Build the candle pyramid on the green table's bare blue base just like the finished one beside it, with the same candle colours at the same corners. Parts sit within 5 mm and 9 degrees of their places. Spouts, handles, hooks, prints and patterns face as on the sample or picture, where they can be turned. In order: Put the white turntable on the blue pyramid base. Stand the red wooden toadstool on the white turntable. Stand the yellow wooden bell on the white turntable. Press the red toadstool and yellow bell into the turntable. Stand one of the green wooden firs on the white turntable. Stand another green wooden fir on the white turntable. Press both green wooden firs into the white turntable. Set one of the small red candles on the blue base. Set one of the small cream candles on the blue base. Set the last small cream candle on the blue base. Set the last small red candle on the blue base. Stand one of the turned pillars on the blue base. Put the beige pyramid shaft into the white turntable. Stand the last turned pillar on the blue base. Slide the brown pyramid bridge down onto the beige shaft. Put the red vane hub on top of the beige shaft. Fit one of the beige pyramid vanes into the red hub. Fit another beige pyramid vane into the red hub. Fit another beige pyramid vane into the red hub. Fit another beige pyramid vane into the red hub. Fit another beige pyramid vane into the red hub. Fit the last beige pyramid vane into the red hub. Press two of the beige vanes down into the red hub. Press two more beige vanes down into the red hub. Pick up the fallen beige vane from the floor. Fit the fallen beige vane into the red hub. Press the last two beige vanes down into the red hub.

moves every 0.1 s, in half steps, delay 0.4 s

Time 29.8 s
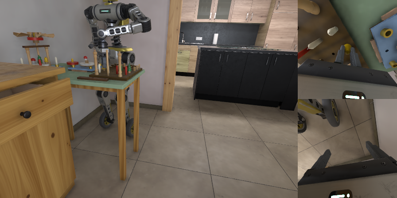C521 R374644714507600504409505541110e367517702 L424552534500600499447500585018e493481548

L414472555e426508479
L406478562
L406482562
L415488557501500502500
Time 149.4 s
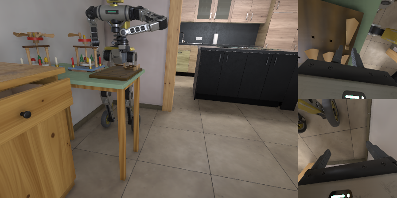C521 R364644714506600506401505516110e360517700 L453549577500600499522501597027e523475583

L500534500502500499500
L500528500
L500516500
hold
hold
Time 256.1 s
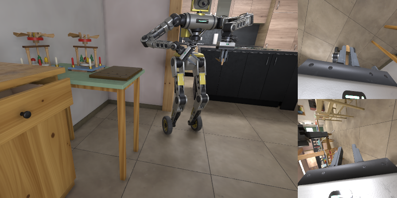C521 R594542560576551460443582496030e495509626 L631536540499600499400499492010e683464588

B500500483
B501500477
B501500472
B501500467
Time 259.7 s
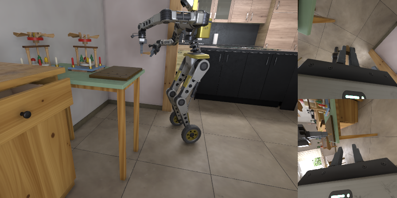C521 R507542673453551428500582558030e582509765 L484536638500600500501500600010e527464582

R499500498 L499500498 B502500457
B501500462
B500500467
B500500472
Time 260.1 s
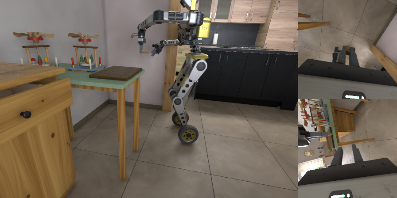C521 R511542688442551437510582557030e600509767 L482536657500600501517500599010e516464595

B501500478
L499500498 B501500484
R499500498 B500500490
L501500497 B500500495
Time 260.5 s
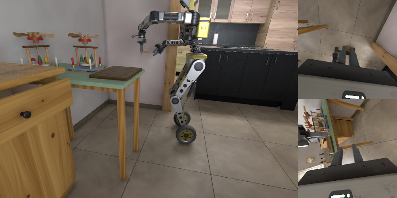C521 R514542698436551443515582555030e611509767 L483536669500600501527500596010e510464604

B504500499
B511500500
B521500500
B532500500
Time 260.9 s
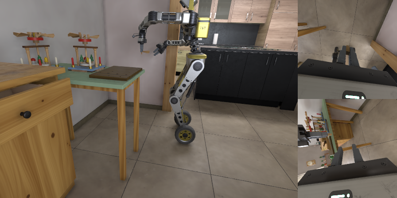C521 R516542700434551445517582555030e615509766 L484536673500600501530499595010e508464607

B541500500
B549500500
B556500500
B561500500
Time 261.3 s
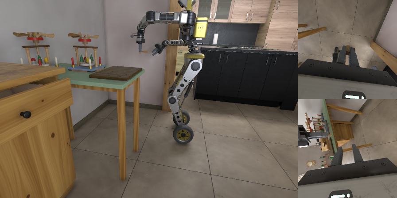C521 R508542701434551445517582555030e607509767 L476536674499600501530500595010e499464608

B564500500
B566500500
B567500500
B567500500
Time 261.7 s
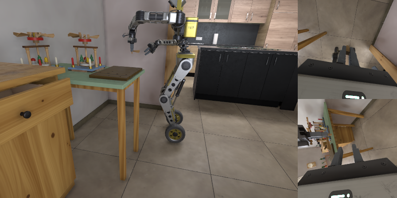C521 R484542705434551445517582555030e583509770 L452536677500600501530499595010e476464611

B564500500
B560500500
B554500500
B547500500
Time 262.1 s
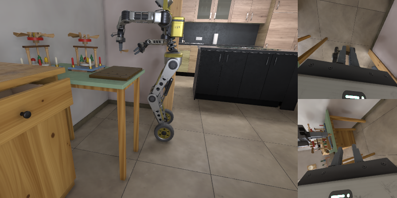C521 R455542708434551445517582555030e554509774 L423536681500600501530499595010e447464615

B539500500
B530500500
B520500500
B510500500
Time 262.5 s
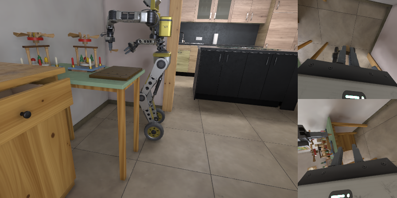C521 R431542712434551445518582555030e530509777 L399536684500600501530499595010e423464618

hold
hold
hold
hold
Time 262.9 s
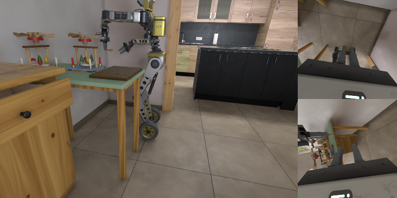C521 R421542713434551445518582555030e520509779 L389536686500600501530499595010e413464619

L501498497
L500486481500494500500
L499472461500488500500
L499462430499480498500
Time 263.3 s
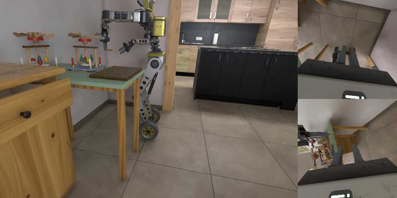C521 R422542713434551445517582555030e521509779 L389536686500600501530499595010e414464619

L501458406499474498500
L500458392499470498500
L501460390499468498500
L500460388499468498500
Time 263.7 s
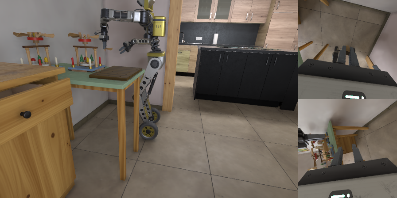C521 R421542713434551445517582555030e521509779 L389531677500600500522500598010e413460610

L501462387499468498500
L501462387497468499500
L500462388497468499500e547482420
L500462388499468498500e554482423
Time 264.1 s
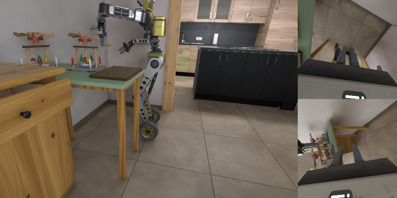C521 R421542713434551445517582555030e521509779 L389522653500600500498500600010e418454588

L501462390499468498500
L500464388497468499500
L501464387497468499500
L501462387499468498500
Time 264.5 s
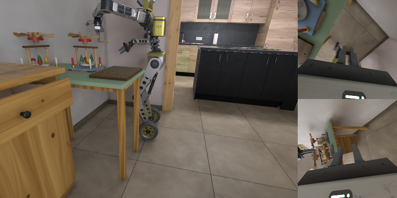C521 R421542713434551445517582555030e521509779 L389513629500600500474500597010e428451569

L500464388499468498500
L500466388497468499500
L499466391498468501500
L500472400498470501500
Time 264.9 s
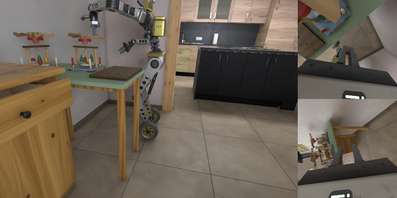C521 R421542713434551445517582555030e521509779 L389505604501600500451501587010e441451555

L500480416497476499500
L500498446497486499500
L499512472500492500500
L499512491500496500500e503498498
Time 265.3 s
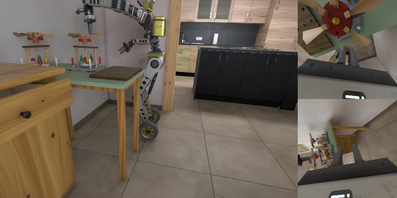C521 R421542713434551445517582555030e521509779 L388498580501600499432501573010e451453548

L499504498e504492500
Le498498501
hold
hold
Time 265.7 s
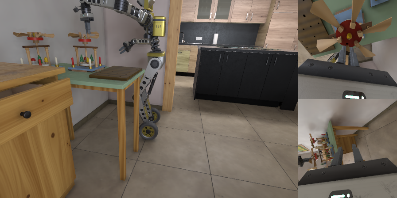C521 R421542713434551445517582555030e521509778 L388499572502600499427502568010e454454546

L503508501499500503500
L504512502500502507500
L503512501
L501510497
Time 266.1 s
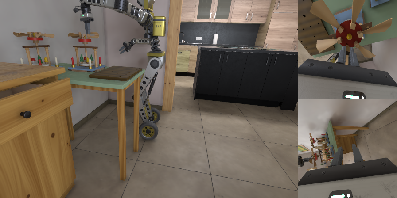C521 R421542713434551445517582555030e521509778 L388499572502600499427502568010e453454546

L500508500
L500508500
L500508500
L500508500
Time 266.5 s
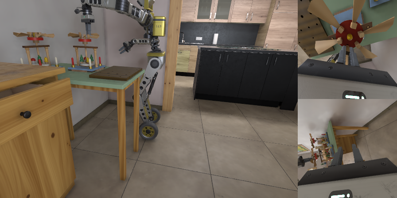C521 R421542713434551445517582555030e521509778 L389501572498600499427500569010e455455545

L500506500
hold
hold
L500504500497498502500
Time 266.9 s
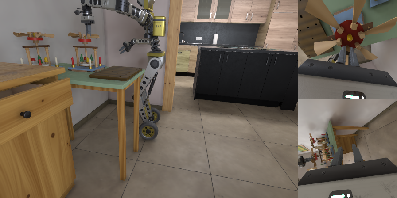C521 R421542713434551445517582555030e521509778 L389503573498600499427500569010e455456545

L502506499
L502508499497498502500
hold
L501508497
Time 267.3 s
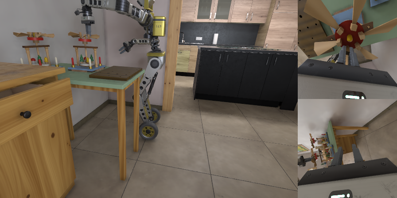C521 R421542713434551445517582555030e521509778 L389503573498600498427500568010e456456545

hold
hold
L499506498502500499500
L499504498
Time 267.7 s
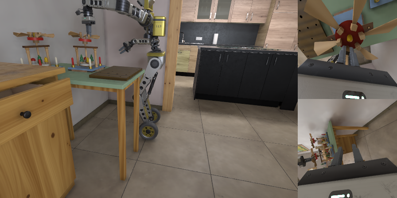C521 R422542713434551445517582555030e521509778 L389503573497600497426500568010e456456545

L499500498502502496500
L498496497504502495500
hold
L500496500502500499500
L500496500
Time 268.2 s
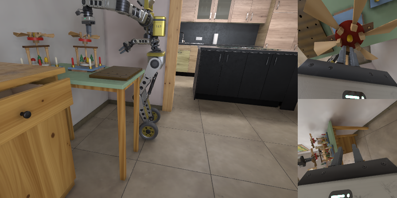C521 R421542713434551445517582555030e521509778 L389503573497600498427500568010e456456545

hold
hold
hold
L500498500500500500510
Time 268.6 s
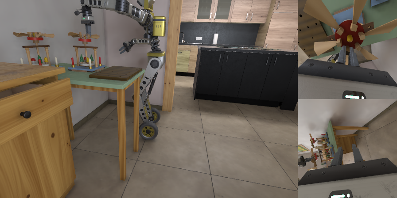C521 R421542713434551445517582555030e521509778 L389503572500600500427500568010e455456545

hold
hold
hold
L500498500
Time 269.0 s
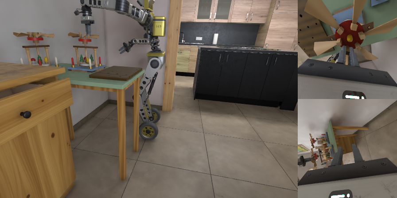C521 R421542713434551445517582555030e521509778 L389503572500600500427500568010e455456545

L500478500
L500458500500502500500
L499460498500518500500
L495472496500538500500
L492484491500562500500
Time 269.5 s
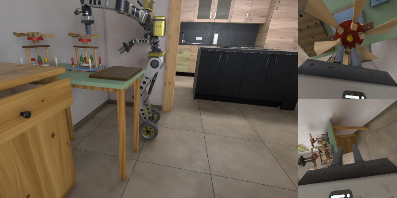C521 R421542713434551445517582555030e521509778 L389502572500600500427500568020e455455545

L491490489497578499535e498488504
L490496487497586499500
L488496488498590501500
L490500487498590501500
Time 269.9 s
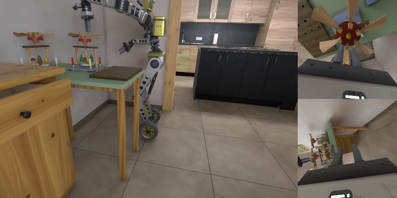C521 R421542713434551445517582555030e521509778 L388494572499600500442500582020e454454546

L490502487497588499500
L491504489497584499500
L492506491497576499500
L493512493498556501500
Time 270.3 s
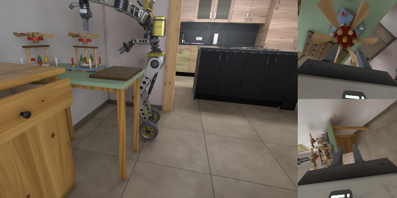C521 R421542713434551445517582555030e521509779 L386493569499600499503501600055e453453547

L495514496498536501500
L498510497500518500500
L499504498500506500500
L500500500
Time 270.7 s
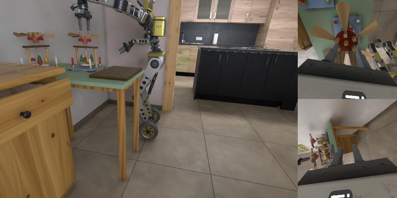C521 R421542713434551445517582555030e521509779 L384494567498600498558503581055e452454547

hold
hold
hold
hold
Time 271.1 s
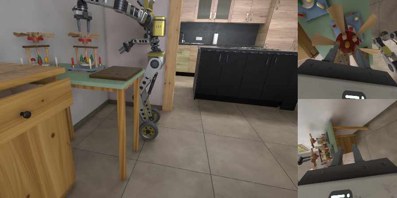C521 R421542713434551445517582555030e521509779 L383496566498600498568503573055e452454547

L502500499
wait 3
L500504500
L500508500502500499500
L500514500
L500520500503500498500
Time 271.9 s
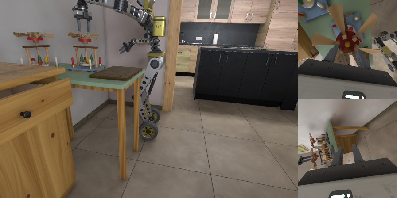C521 R421542713434551445517582555030e521509779 L384496566498600498568503574055e453454547

L500526500
L501536497502500496500
L501542495
L503546493500500496500
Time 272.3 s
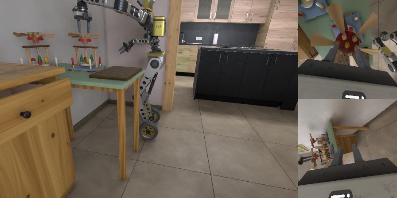C521 R422542713434551445517582555030e521509779 L384497566498600499568502574055e453455547

hold
L501536495
hold
hold
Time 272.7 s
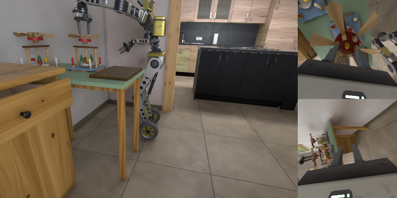C521 R422542713434551445517582555030e521509778 L383500567498600501568501573055e453455546

L502540492
L502544492
L502548492
L502550492
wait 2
L505534492e502500499
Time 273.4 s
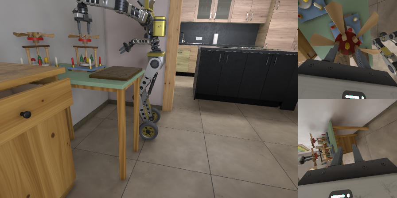C521 R422542713433551445517582555030e521509778 L383500567497600501568501573055e453456546

L507520493e502498499
L505514497e500498500
L503510498
L503516498
L503526498
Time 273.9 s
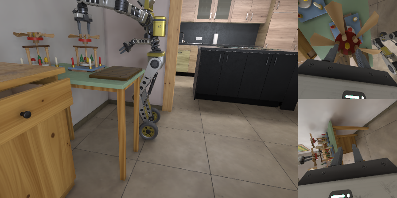C521 R422542713434551445517582555030e521509778 L384500566498600500568501573055e453455546

L505536497
L506544494
hold
L505546492
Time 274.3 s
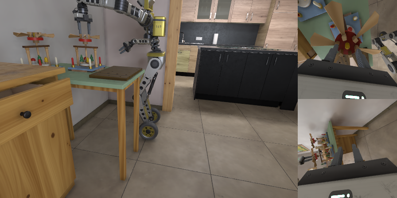C521 R422542713434551445517582555030e521509779 L384500567498600500568501573055e453455546

hold
hold
L502536492501500495500
L499526491503500493500
L498516492504500495500
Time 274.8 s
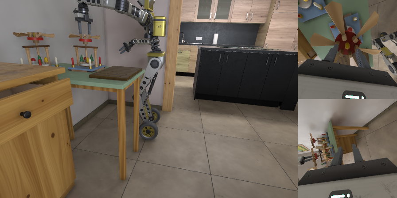C521 R422542713433551445517582555030e521509779 L384500567497600500568502573055e454455546

L497510495
L499508498502500499500
hold
hold
L499506498
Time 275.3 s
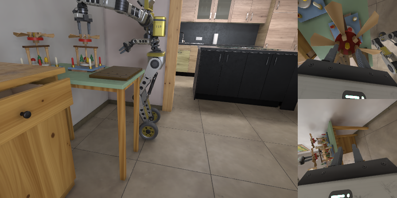C521 R422542713434551445517582555030e521509779 L384500566498600503568499573055e454455546

L497506499
L497502499
L498494501
L499476503
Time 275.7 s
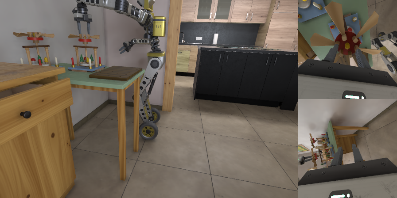C521 R421542713434551445517582555030e521509779 L384500566498600503568499573055e454455546

L502456508
L506438529
L511430552500500500525
L516444568
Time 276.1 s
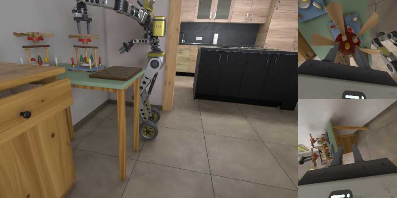C521 R421542713434551445517582555030e521509779 L383497566498600503568499573055e453454546

L516464572
L513484560e492480510
L509494541e491488508
L505498520e493498504
